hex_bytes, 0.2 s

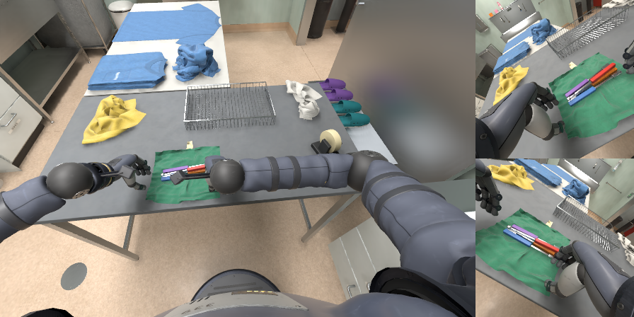R -85 549 308, -17 99 -3, -15 0 99, 35, tips 15 22 124, 21 72 125, 3 72 125, -12 72 122, -28 75 109. L -288 539 309, 19 98 3, 5 2 -100, 35, tips 15 -22 124, 21 -72 125, 4 -72 125, -13 -72 122, -27 -74 109. Base. Head -6 54. Camera 1438, 0 81 58, 100 0 0

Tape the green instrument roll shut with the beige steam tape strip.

7FE7EC82F800800800A1680080080080080080080080080080080080080080080082284C84E7CB7D67F9A17800800800800800800800800800800800800800800800800800800800800
